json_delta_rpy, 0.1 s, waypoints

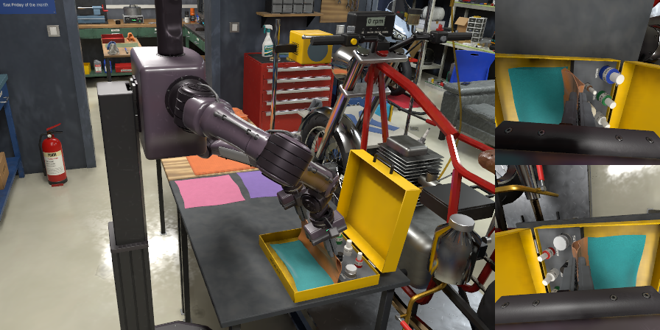R 457 -311 122, 35 0 -94, -94 1 -35, 3. L 458 -105 122, 36 -1 -93, 93 -1 36, 2. Base. Camera -141 -1239 897, 30 86 -42, 95 -32 2

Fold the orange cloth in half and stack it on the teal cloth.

{"right": {"position": {"x": -10.2, "y": 0.5, "z": -4.7}, "rotation": {"roll": 0.2, "pitch": -1.1, "yaw": 0.0}, "grip": 0.05}, "left": {"position": {"x": -10.1, "y": 0.8, "z": -4.4}, "rotation": {"roll": -0.1, "pitch": 0.1, "yaw": 0.0}, "grip": 0.01}}
